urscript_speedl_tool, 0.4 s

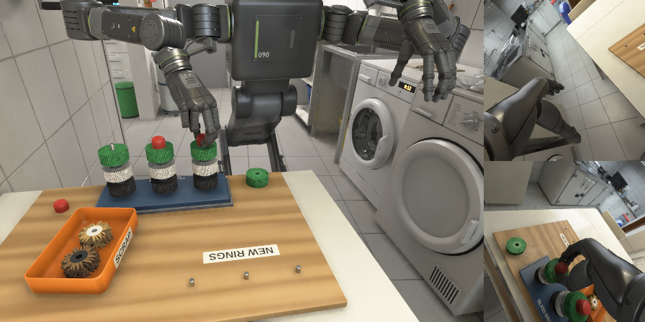R -83 256 556, -1 100 0, 64 1 -77, 20, tips 14 30 123, 24 65 125, 7 64 125, -10 41 57, -21 40 52. L 372 162 614, 0 100 0, -20 0 98, 96, tips 15 12 123, 21 -106 124, 4 -106 125, -13 -107 122, -28 -104 102. Base. Camera 421, 0 49 87, 100 -1 0

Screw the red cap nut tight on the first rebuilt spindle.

speedl(in_tool([-0.001, 0.001, 0.000, -0.02, 0.01, 1.37]), a=5) # right
rq_move(244) # right
set_thumb([0.004, 0.000, 0.002]) # right
set_index([0.000, 0.000, 0.000]) # right
set_middle([0.000, 0.000, 0.000]) # right
set_ring([-0.002, 0.004, -0.003]) # right
set_little([-0.001, 0.002, -0.005]) # right
speedl(in_tool([0.000, 0.000, 0.000, 0.00, 0.00, 0.00]), a=5) # left
rq_move(0) # left
set_thumb([0.000, 0.000, 0.000]) # left
set_index([0.000, 0.000, 0.000]) # left
set_middle([0.000, 0.000, 0.000]) # left
set_ring([0.000, 0.000, 0.000]) # left
set_little([0.000, 0.000, 0.000]) # left
set_base([0.000, 0.000, 0.000])
